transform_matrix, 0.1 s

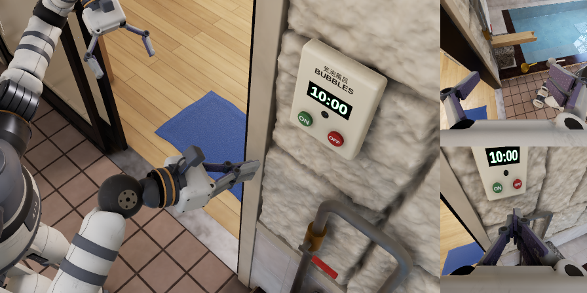R 578 -86 1191, 86 40 -30, 41 -91 -6, 0. L 322 246 1131, 40 -65 -65, -85 -53 1, 120. Camera 527 -534 1854, 1 60 -80, 100 -2 -1
right matrix: 0.296 0.408 0.864 0.578 0.074 -0.911 0.405 -0.086 0.952 -0.056 -0.300 1.191; gripper: 0.000
left matrix: 0.355 -0.845 0.399 0.322 -0.544 -0.534 -0.647 0.246 0.760 0.013 -0.650 1.131; gripper: 0.120

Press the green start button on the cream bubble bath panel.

right matrix: 0.203 0.419 0.885 0.616 0.070 -0.908 0.414 -0.056 0.977 -0.022 -0.213 1.197
left matrix: 0.354 -0.846 0.398 0.322 -0.544 -0.533 -0.649 0.246 0.761 0.014 -0.649 1.131
